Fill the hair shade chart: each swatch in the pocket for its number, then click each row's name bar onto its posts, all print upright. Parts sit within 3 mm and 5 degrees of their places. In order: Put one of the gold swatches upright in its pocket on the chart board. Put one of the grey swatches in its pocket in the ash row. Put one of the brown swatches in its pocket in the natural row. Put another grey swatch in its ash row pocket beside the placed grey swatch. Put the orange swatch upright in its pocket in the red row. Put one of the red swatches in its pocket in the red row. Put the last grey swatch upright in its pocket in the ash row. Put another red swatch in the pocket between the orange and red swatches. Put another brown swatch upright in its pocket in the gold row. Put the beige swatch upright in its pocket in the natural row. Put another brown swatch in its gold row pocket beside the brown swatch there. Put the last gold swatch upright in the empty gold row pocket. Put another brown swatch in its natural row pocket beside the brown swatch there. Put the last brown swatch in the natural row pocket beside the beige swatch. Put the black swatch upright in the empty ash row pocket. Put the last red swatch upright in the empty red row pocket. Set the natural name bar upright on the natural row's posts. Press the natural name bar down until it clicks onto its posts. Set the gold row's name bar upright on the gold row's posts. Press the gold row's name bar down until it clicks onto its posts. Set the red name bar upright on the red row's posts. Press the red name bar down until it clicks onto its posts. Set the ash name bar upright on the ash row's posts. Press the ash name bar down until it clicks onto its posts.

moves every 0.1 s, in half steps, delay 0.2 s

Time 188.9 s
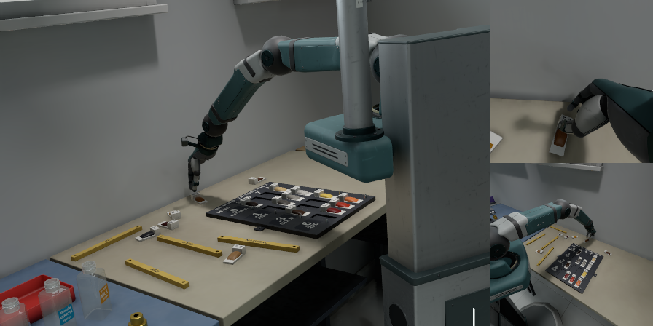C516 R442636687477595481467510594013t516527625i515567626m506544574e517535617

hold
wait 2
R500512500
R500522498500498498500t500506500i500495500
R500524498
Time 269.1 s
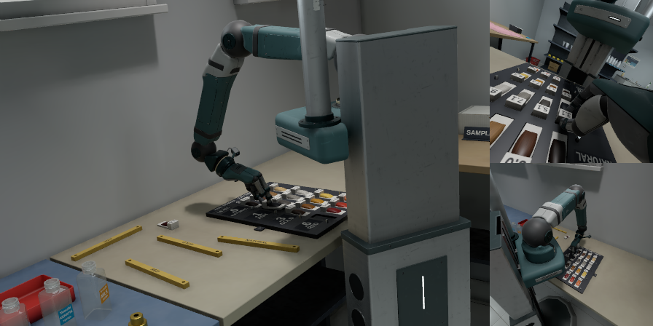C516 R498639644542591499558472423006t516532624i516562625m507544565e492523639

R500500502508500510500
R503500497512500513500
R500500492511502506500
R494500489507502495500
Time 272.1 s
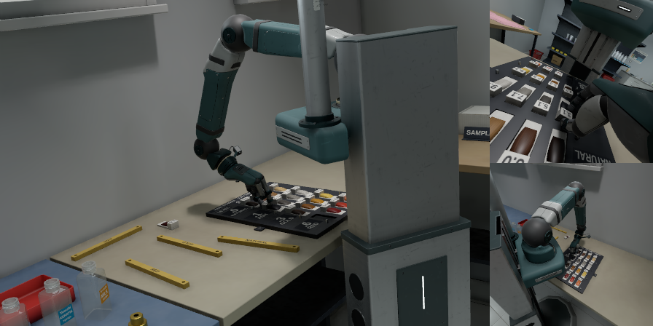C516 R498640643536593503560479423009t515531623i516565625m507545564e493519639

R502472500m500500502
R500476500m500499505
Rm500501504
Rm500499506
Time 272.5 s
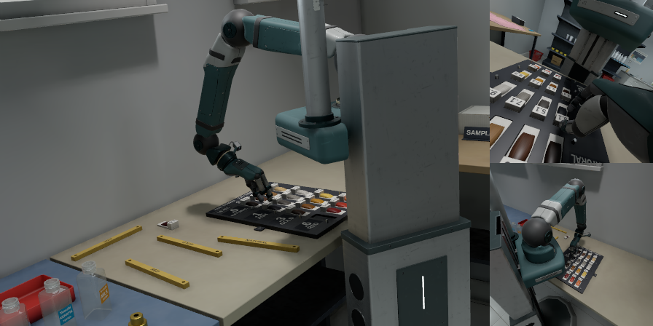C516 R498635643536593503560479423012t515528624i516566625m507544568e494515638

Rm500499505
Ri500501500
hold
Rt501499500m499500502
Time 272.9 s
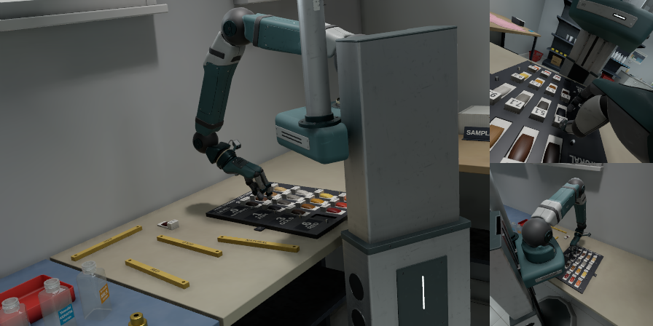C516 R498635643536593502560479423012t515528624i516566625m507543573e494515638

R496496499508504500500
R490492498520510500500
R480492496534518503500i499500500
R473494494546526504500
R464494496554536507500
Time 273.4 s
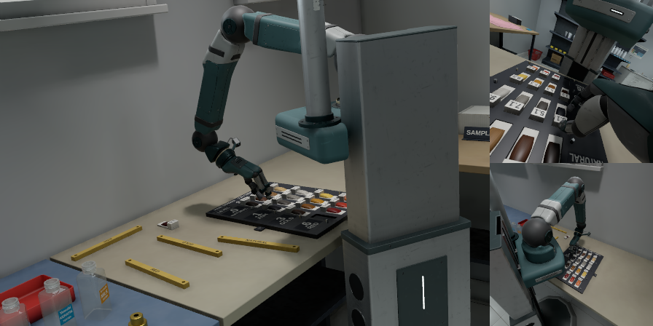C516 R496634643536593510556487418013t515527624i516567625m506543574e494511635

R458496495557546512500
R456498497556554516500
R456500497553558520500
R455500499546562522500
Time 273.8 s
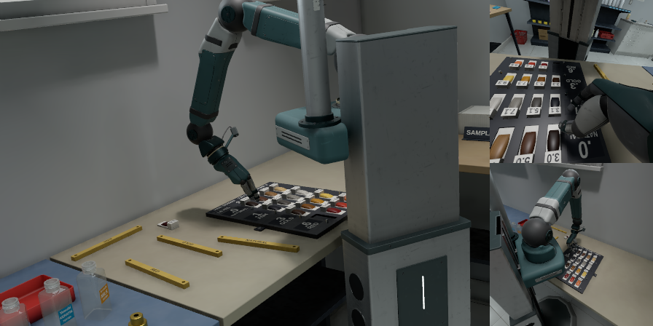C516 R486632643538584539523532408013t515527624i515567625m506543574e493503628

R455498499542564525500
R455498499537566528500
R455498500531568529500
R455498500526570532500
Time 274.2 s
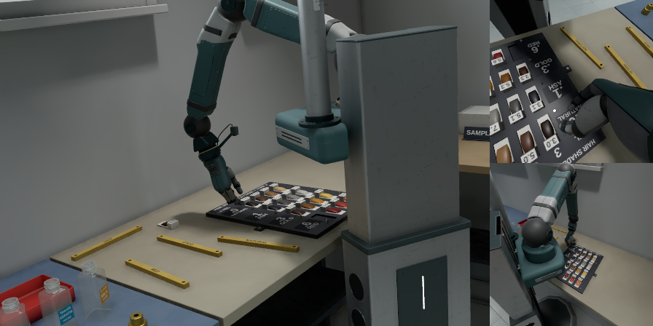C516 R476632642545577545472560425013t515527624i515567625m506543574e495497624

R455498499521570535500
R456498497514570538500
R456498495510570539500
R457498493505568542500
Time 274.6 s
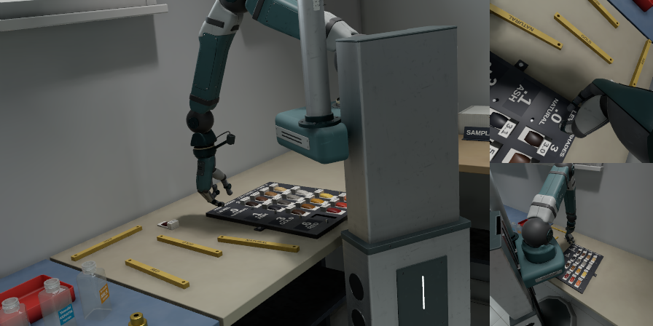C516 R467632641546581535430558457013t515527624i515567625m506543574e497493622

R455498492500568545500
R457500491494566546500
R459500489490564547500
R460502487485562550500
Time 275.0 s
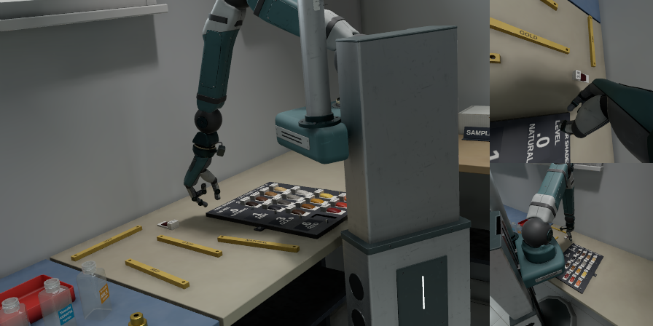C516 R455632639528595513404527509013t515527624i515567625m506543574e497491621

R458504487480560553500
R458506485476556554500
R461508483472550555500
R461510483470544553500
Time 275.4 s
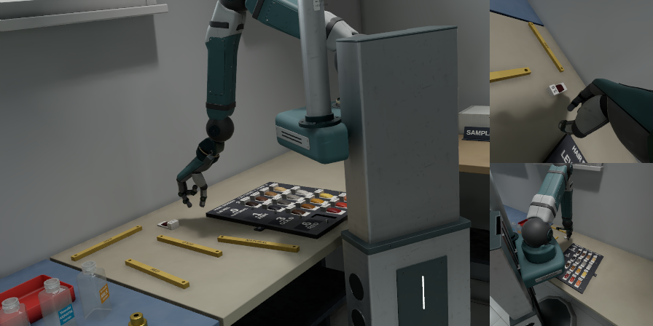C516 R445633635491599493414495550013t515527624i515567625m506543574e494496620

R464512486469536549500
R474512488475526540500
R482512490482518529500
R489510494488510518500
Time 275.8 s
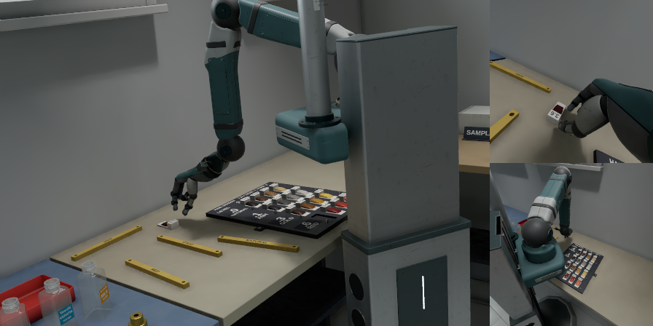C516 R436634632457588482434483573013t515527624i515567625m506543574e487508620

R494506499494504509500
hold
R500502500
R500502500500500500500
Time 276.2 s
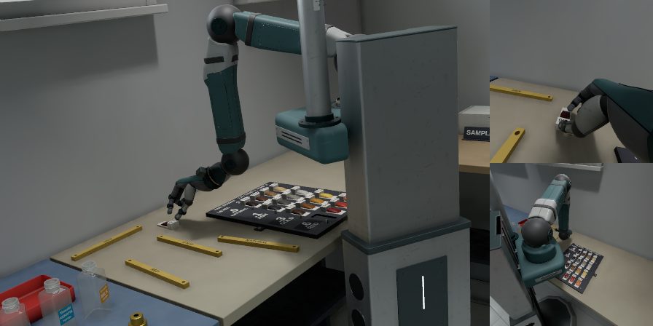C516 R434636631445581478441481578013t515527624i515567625m506543574e486512620

hold
hold
R502508500
R504520501500502502500
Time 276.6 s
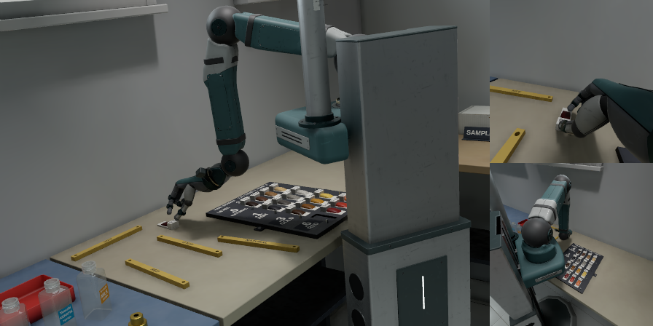C516 R434636631445581478441481578013t515527624i515567625m506543574e486513620

R502524502t500504500i500496500
R500522502
R500514500i500496500
Rt499503500i500496500
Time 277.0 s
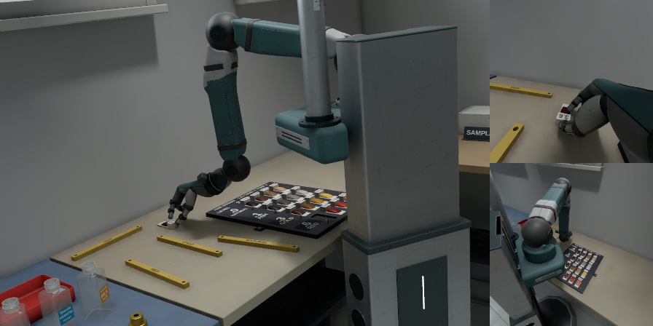C516 R434641631444580478442481579008t516530624i515564625m506543574e484518621

Rt499503500i500496500
Rt500499500i500499500
Rt501503499i501496499m500500499
Rt501505498i501494498m500500497
hold
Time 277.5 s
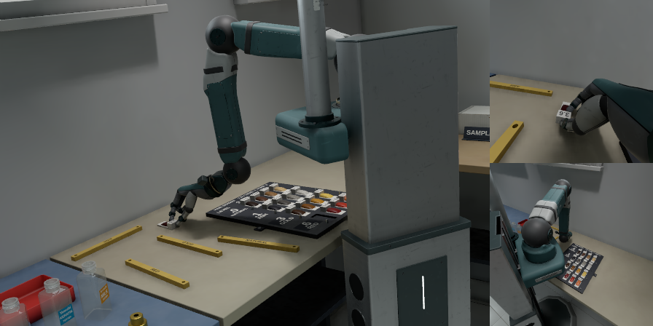C516 R434641631444580478442481579007t515531624i515562626m506543574e484518621

R500494500t500506499m500500497
R500484500m500500497
R506472501503498497500m500500497
R512462503506494491500m500500497
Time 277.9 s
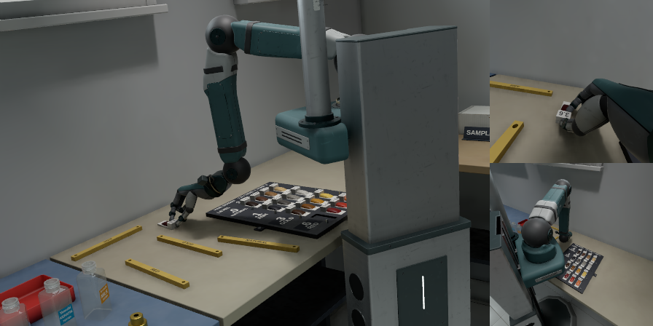C516 R434640631444580478442481579006t516531624i516561625m506544571e484517621

R522458503515488479500
R538456506524478464500m500500497
R552458507529468451500
R558464504530458445500m500500497
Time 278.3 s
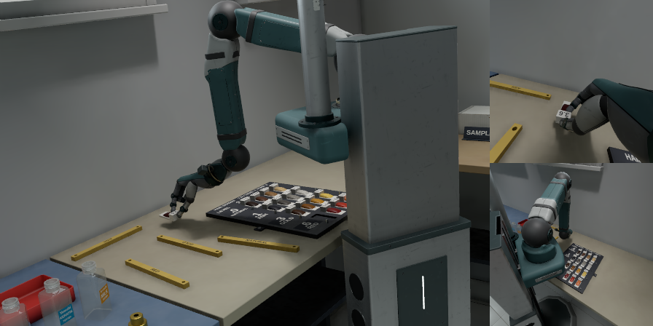C516 R438633632456588482434482573006t515532624i516561625m506544568e490502620

R561474503528452445500
R563480503524448444500
R563484501520444445500
R564488499515440448500
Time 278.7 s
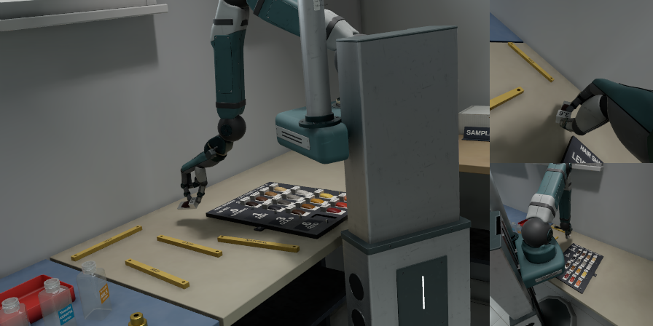C516 R455626634503600498409504540005t515532624i516561625m506544565e500486618

R564492497511436449500
R562494495506434452500
R563496493501434455500
R565498492497432456500
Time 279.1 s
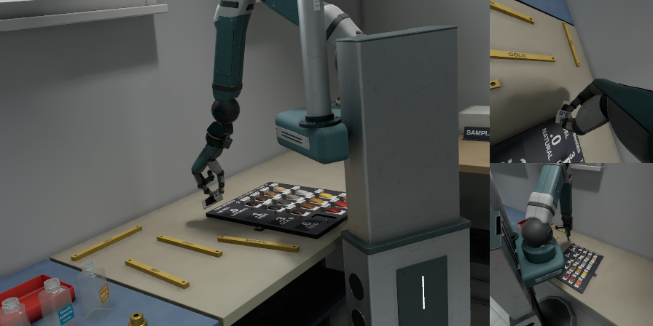C516 R470623634536592518407537497005t515532624i516561625m506544565e505481617

R566500490492432459500
R566500488488430461500
R567502486482430461500
R567504486477432464500
